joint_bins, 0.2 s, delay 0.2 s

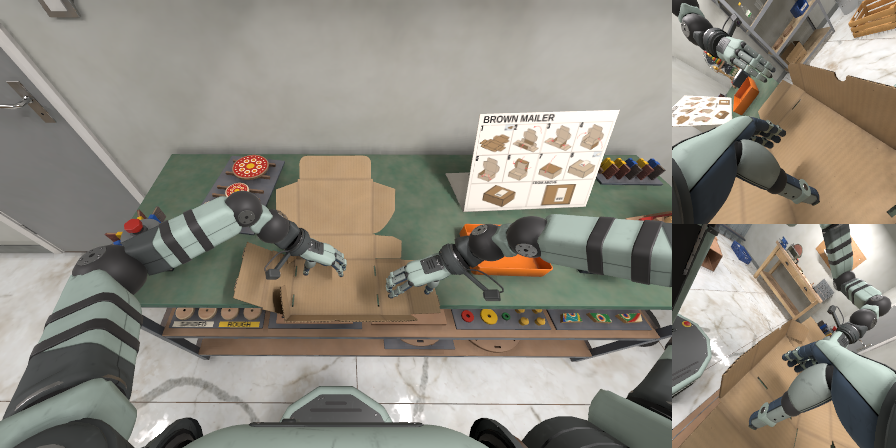R joints 120 55 32 116 17 -32 -122, 374 -171 898, -4 15 -99, -11 98 15, 78, tips 12 -6 105, 18 85 106, 4 85 105, -10 85 102. L joints 71 34 103 98 61 -4 -121, 441 31 867, -1 -2 -100, 0 100 -2, 77, tips 13 6 105, 18 -84 105, 4 -84 106, -11 -85 102. Torso joints 743. Base. Head 0 52. Camera 131 -2 1469, 61 0 -79, 0 -100 0

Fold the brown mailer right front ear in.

137 143 109 137 138 123 99 244 128 128 128 128 128 128 128 128 128 128 128 128 117 124 128 118 123 132 116 245 128 128 128 128 128 128 128 128 128 128 128 128 129 128 128 128 128 128
